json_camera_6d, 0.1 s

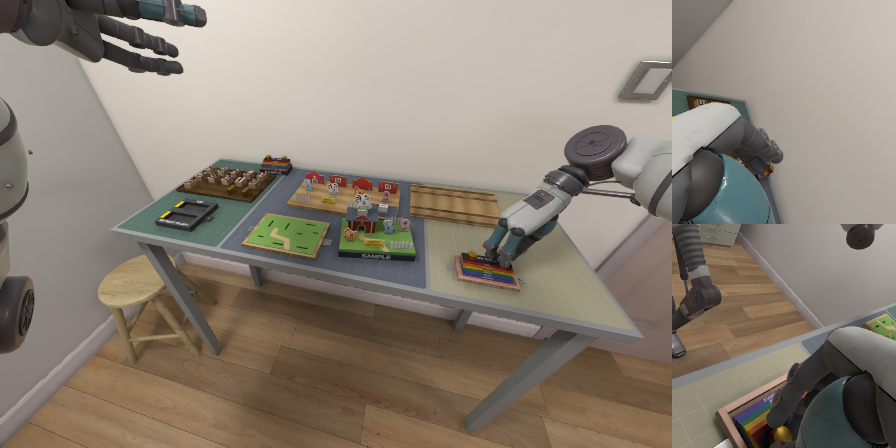R 394 74 566, 0 79 61, -96 17 -21, 10, tips 20 43 152, 34 73 154, 9 75 154. L -228 -267 354, 72 -25 65, 69 14 -71, 119, tips 21 14 152, 30 -130 154, 6 -130 154. Base. Camera 454, 0 -79 -62
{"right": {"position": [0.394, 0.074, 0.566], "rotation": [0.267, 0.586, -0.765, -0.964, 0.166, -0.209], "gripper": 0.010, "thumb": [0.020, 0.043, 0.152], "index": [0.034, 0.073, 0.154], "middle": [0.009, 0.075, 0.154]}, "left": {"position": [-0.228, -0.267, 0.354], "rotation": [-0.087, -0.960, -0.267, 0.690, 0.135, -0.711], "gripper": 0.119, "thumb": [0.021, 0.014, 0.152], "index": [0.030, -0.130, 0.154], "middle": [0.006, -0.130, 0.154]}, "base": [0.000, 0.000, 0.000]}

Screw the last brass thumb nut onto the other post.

{"right": {"position": [0.393, 0.076, 0.566], "rotation": [0.068, 0.607, -0.791, -0.998, 0.043, -0.053], "gripper": 0.000, "thumb": [0.023, 0.059, 0.147], "index": [0.032, 0.066, 0.152], "middle": [0.008, 0.065, 0.151]}, "left": {"position": [-0.227, -0.267, 0.354], "rotation": [-0.087, -0.960, -0.267, 0.691, 0.135, -0.710], "gripper": 0.119, "thumb": [0.021, 0.013, 0.152], "index": [0.030, -0.130, 0.154], "middle": [0.006, -0.130, 0.154]}, "base": [0.000, 0.000, 0.000]}
